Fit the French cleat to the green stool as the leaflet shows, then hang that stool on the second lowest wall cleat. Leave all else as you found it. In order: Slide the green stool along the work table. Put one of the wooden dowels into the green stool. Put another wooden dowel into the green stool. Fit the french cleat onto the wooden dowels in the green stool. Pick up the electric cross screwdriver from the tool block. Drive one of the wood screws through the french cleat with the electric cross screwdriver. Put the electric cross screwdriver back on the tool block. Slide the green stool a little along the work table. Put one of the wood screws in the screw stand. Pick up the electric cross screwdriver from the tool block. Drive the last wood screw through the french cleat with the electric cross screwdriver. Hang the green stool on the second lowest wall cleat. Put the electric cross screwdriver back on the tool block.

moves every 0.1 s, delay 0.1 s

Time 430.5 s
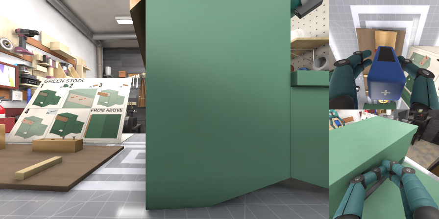C500 R544460332432547557564500577000t500498642i512503647m488501646e610474243 L353487342499600501506499600055t500537645i512465647m488464647e379440273 E525500

Lt500495500i500505500m500505500
Lt500495500i500505500m500505500
Lt500495500i500506500m500505500
Lt500499500i500506500m500505500
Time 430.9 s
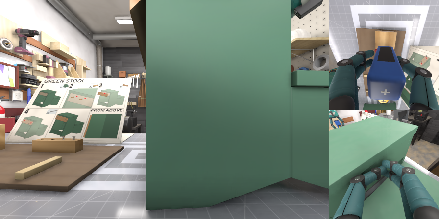C500 R544460332432547557564500577000t500498642i512503647m488501646e610474243 L353487342499600501506499600043t500531646i512471647m488471647e379440273 E525500

Lt500501500i500506500m500505500
Li500501500m500505500
Lt500499500i500501500m500501500
Lt500486497i500509497m500507498
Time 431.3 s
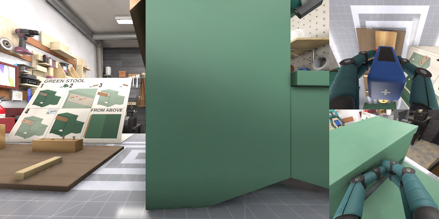C500 R544460332432547557564500577000t500498642i512503647m488501646e610474243 L353487342499600501506499600041t500532646i512474647m488475647e379440273 E525500

Lt500472490i500521493m500518494
Lt500462482i500530488m500528489
Lm500528488
L499500500t500464483i500531487m500530488
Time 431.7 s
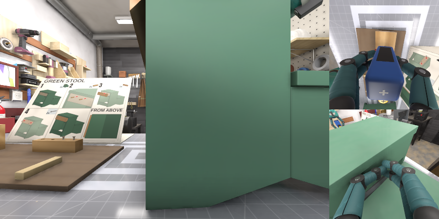C500 R544460332432547557564500577000t500498642i512503647m488501646e610474243 L353487342499600501506499600036t500528645i512475647m488475646e379440273 E525500

hold
hold
L499497500
L499494500
L499492500
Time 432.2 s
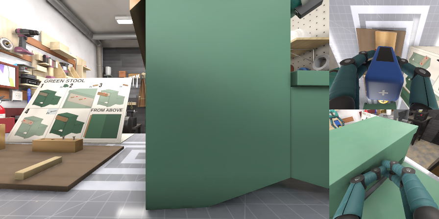C500 R544460332432547557564500577000t500498642i512503647m488501646e610474243 L353487342499600501506499600035t500528645i512476647m488475646e379441273 E525500

L500491500
L499483500
L498476500
L498475499e507498509
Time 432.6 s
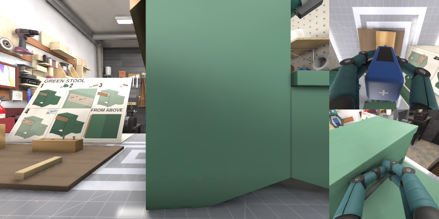C500 R544460332432547557564500577000t500498642i512503647m488501646e610474243 L353480342500600501506499600035t500528645i512475647m488475646e380441275 E525500

L498475498500499500500e512494510
L498474498e515493513
L500473499
L509467503504499502500
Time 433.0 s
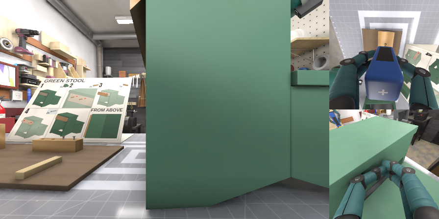C500 R544459332432547557564500577000t500498642i512503647m488501646e610474243 L353471341499600501506499600035t500528645i512476647m488475646e384439279 E525500

L522463508507498504500
L536469511507498503500
L546483512505498502500
L549495512504499501500
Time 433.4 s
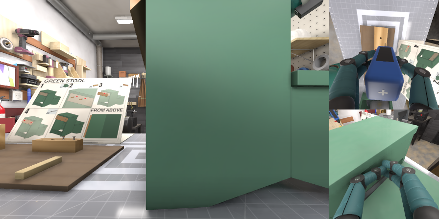C500 R544460332432547557564500577000t500498642i512503647m488501646e610474243 L365456345495599510504491599035t500528645i512475647m488475646e390430276 E525500

L550503510
L551508505499500498500e502496496
L552510501497501497500
L550509497497501497500
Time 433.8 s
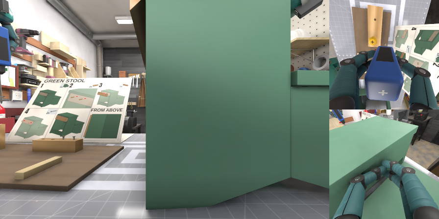C500 R544460332432547557564500577000t500498642i512503647m488501646e610474243 L388458349496599510503490599035t500528645i512475647m488475646e392427273 E525500

L550506494496501497500
L550504493496501497500
L551504494496502497500
L551506495497502498500e511498508
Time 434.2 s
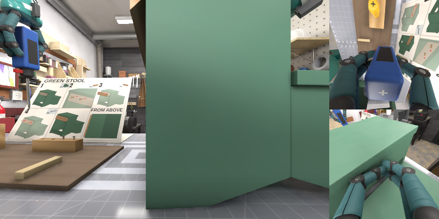C500 R544459332432547557564500577000t500498642i512503647m488501646e610474243 L411461347499600505505495600035t500528645i512475647m488475646e398423274 E525500

L548510496497501499500e505505512
L535516498e501507511
L521519499499501499500e499505506
L512518499
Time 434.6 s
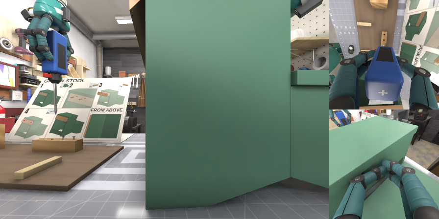C500 R544459332432547557564500577000t500498642i512503647m488501646e610474243 L429468345500600501506499600035t500528645i512476647m488475646e399425278 E525500

L508513499
L505508500499500500500
L502504500
L501501500
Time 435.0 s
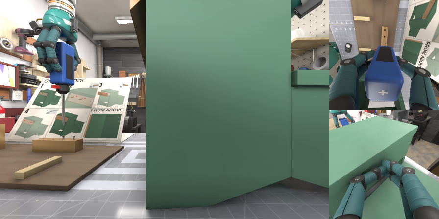C500 R544459332432547557564500577000t500498642i512503647m488501646e610474243 L433473345500600500507500600035t500528645i512476647m488475646e400425279 E525500

hold
hold
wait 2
L499503499499500499500
L499508499498500498500
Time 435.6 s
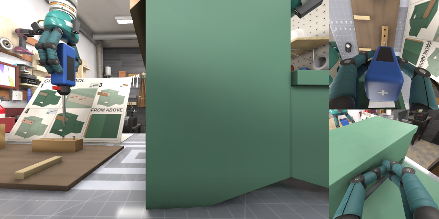C500 R544459332432547557564500577000t500498642i512503647m488501646e610474243 L433474345500600500507500600035t500528645i512476647m488475646e399425279 E525500

L499509499
L499508500499500499500
L499506500
L499504500
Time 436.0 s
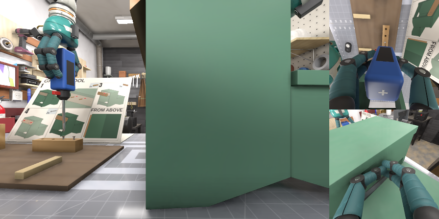C500 R544459332432547557564500577000t500498642i512503647m488501646e610474243 L433478345502600497507503600035t500528645i512476647m488475646e398427280 E525500

L499502499
L500501499
L500501500
L500501500
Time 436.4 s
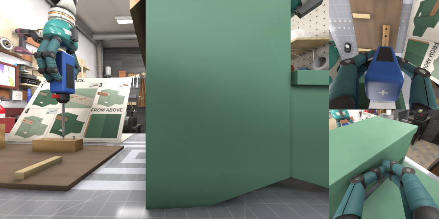C500 R544459332432547557564500577000t500498642i512503647m488501646e610474243 L433479345502600497507503600035t500528645i512476647m488475646e398427280 E525500

L499501500
L499501500
hold
L500501500
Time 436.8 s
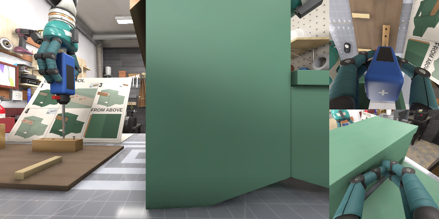C500 R544459332432547557564500577000t500498642i512503647m488501646e610474243 L433480345502600497507503600035t500528645i512476647m488475646e398427280 E525500

L500501500
L499501499
L499501499
L499502500
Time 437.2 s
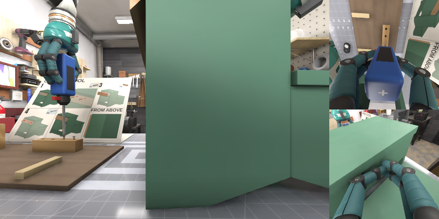C500 R544459332432547557564500577000t500498642i512503647m488501646e610474243 L433480345502600497507502600035t500528645i512475647m488475646e397427280 E525500

hold
hold
hold
hold
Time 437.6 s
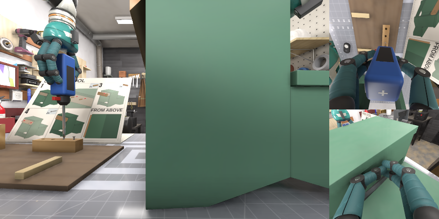C500 R544460332432547557564500577000t500498642i512503647m488501646e610474243 L433480345502600497507502600035t500528645i512475646m488475646e398427280 E525500

hold
hold
L499498500
L499495500
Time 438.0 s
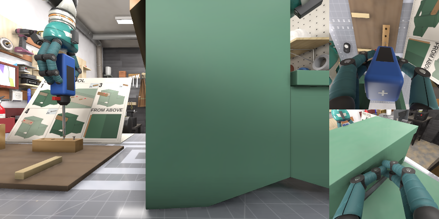C500 R544459332432547557564500577000t500498642i512503647m488501646e610474243 L433480345502600497507502600035t500528645i512475647m488475646e398427280 E525500

L499491500
L500489500
L500487500
L499484500
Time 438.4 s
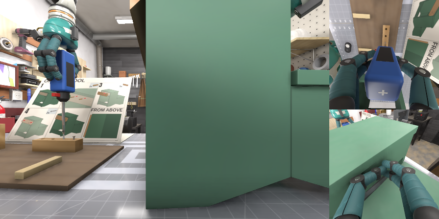C500 R544459332432547557564500577000t500498642i512503647m488501646e610474243 L433477345502600497507502600035t500528645i512475647m488475646e398426279 E525500

L499482500
L499484500
L499490500
hold
